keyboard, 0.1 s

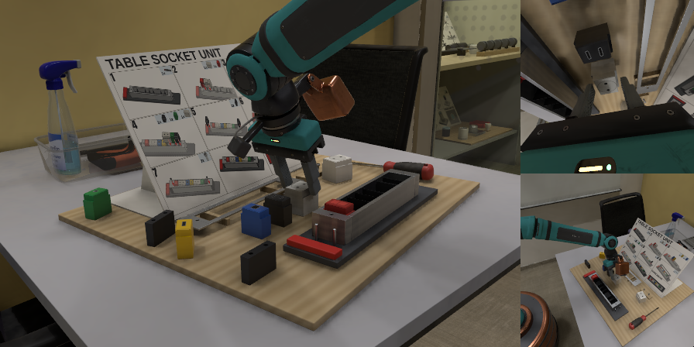R 59 273 795, 26 92 31, -77 0 64, 47. Camera 335, -1 30 95, 100 3 0

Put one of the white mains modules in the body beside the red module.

> x40
